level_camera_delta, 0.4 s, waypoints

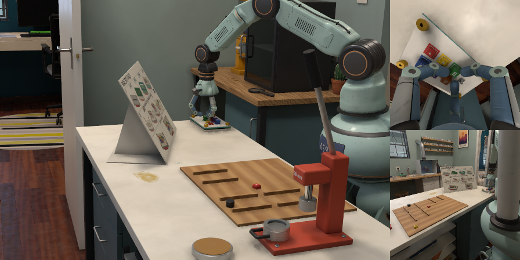R 56 552 2238, 0 100 0, -50 0 86, 24, tips 0 -20 133, 18 10 133, -18 10 133. Base. Camera 590, 1 26 96, 100 -2 0

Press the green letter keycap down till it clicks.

R499495498500500500501i500500500m500500500
